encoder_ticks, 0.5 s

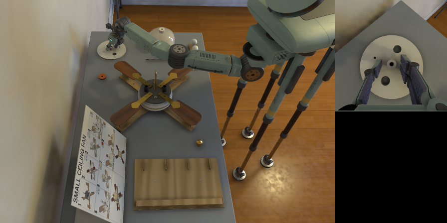R joints 22 93 92 44 87 63 -2, 776 -587 816, 21 -42 -88, -90 -44 0, 45. Torso joints 586. Base. Camera 1072 823 2042, -27 -54 -79, -92 39 5
2302,3112,3099,2544,3039,2763,2022,45,586,0,0,2048

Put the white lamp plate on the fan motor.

2302,3111,3097,2542,3037,2764,2031,9,586,0,0,2048
